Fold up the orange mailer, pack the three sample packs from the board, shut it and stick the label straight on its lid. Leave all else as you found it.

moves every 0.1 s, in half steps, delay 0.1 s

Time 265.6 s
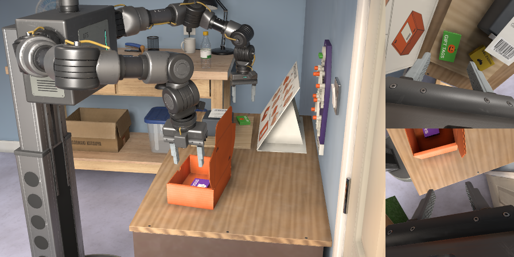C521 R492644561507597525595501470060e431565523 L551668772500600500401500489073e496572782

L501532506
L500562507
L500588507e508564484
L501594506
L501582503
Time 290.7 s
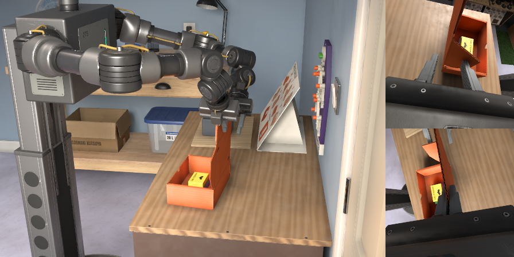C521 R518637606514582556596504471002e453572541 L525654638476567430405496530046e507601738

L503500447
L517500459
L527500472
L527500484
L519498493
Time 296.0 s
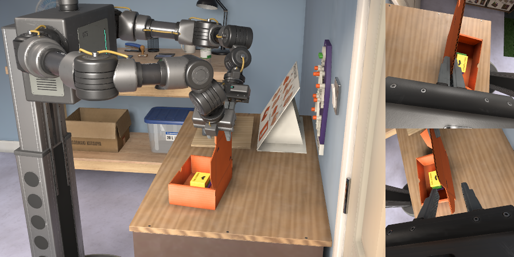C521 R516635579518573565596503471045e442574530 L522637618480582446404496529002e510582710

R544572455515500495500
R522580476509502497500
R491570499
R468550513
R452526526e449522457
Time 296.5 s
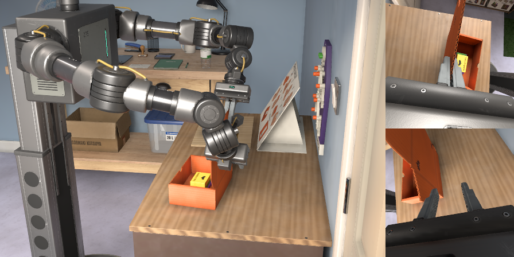C521 R522652571519567572596504471045e445585534 L522637618480582446405496529002e510582710

R446508536e442510453
R451496549e450512463
R462496561e466516478
R483498570
R503498573 L500500496498498499500
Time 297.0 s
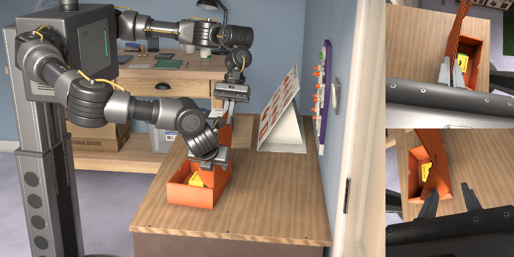C521 R510654581520567571595503470045e435588526 L522637618479582447405496531002e510582710

R519500567
R526500560 L499500497
R521500537
hold
hold
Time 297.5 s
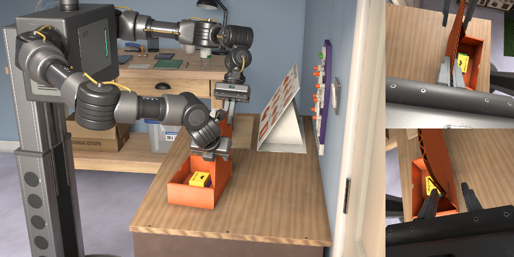C521 R514654594520567572595504471046e440590530 L522637618480582446405496530002e510582710

hold
hold
R496500495500500500460
R492500487500500500460
R492500487500500500460
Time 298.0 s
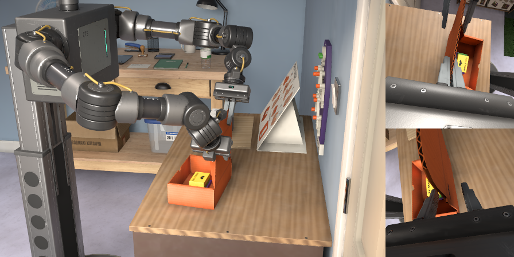C521 R513654594520567572596504471046e439590530 L522637618480582446405497530002e510582710

R497498493500500500460
hold
hold
R499500502
hold
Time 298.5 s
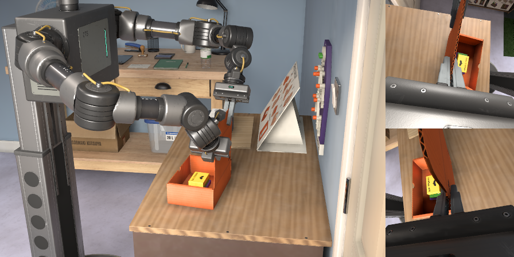C521 R513654593519567572596504471006e439590530 L522637618480582446405496530002e510582710

L500500500
hold
hold
L502500501500498500540
L502498501500498500540
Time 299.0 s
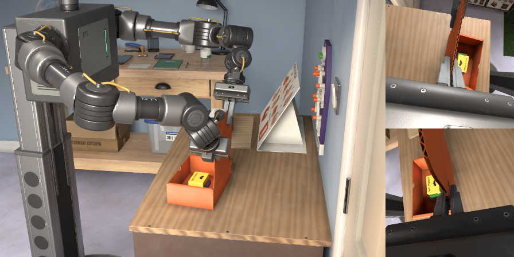C521 R513654593519567572596504471006e439590530 L522637618480582446405496530002e510582710

L502498501500498500540
L500500500500500500540
L498500499500500500527
hold
hold
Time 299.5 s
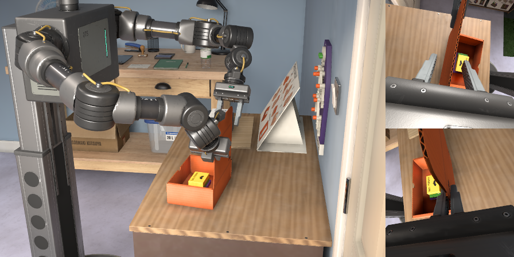C521 R513654593519567572596504471006e439590529 L522637618480582446405496530050e510582710

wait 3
L498486496497500501500
L495460485494500501500
L495436475489500502500
L493424467486502503500
L501440455486502503500
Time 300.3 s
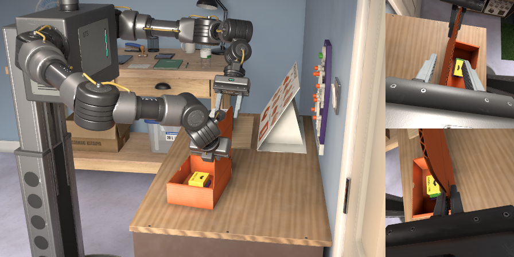C521 R513654593519567572596504471006e439590530 L521626613479578441405497530050e510578709

L514466438489500502500
L525490425491498503500
R501500498 L528500420491500503500
L523510427492500502500
L514528445493500500500
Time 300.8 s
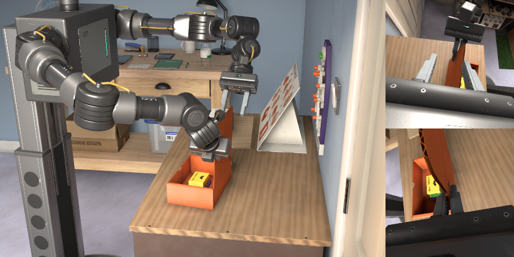C521 R513654593519567572596504471006e439590529 L526622596476572435405497531050e504573690

L492534471
L468526498497498501500
L451516516499498502500
R503498502501500503500 L447514523
R506498499501500506500 L449524519502500504500
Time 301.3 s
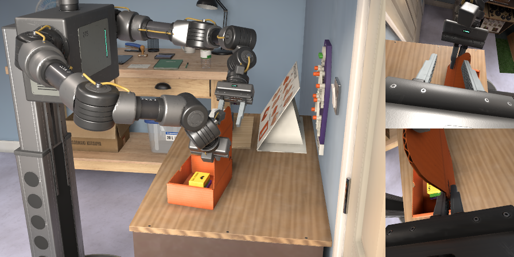C521 R512654593518567572596504472006e439590530 L519628594477570433405497530050e505582695

R510498495505502508500 L459538512503502507500
R513498494505504510500 L472546506503502507500
R515500495506504513500 L485550505502502501500e499526509
R514500497504502512500 L493548503499500494500
R513500499504502512500 L494548501497500491500
